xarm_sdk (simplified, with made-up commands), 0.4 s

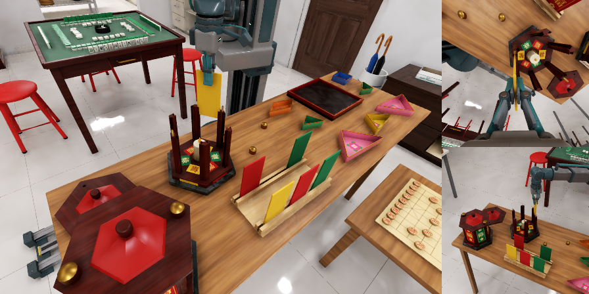R 368 615 284, 0 0 -100, 64 77 0, 3. Base. Camera 574 1157 577, -31 -65 -69, -92 39 5
arm.set_servo_cartesian([368.3, 614.8, 284.4, 179.9, -0.2, 139.9])
arm.set_gripper_position(25)
base.move(0.0, 0.0, 0.0)

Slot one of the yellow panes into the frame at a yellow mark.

arm.set_servo_cartesian([368.0, 615.6, 196.2, 179.9, -0.2, 139.9])
arm.set_gripper_position(0)
base.move(-0.1, 0.0, 0.0)
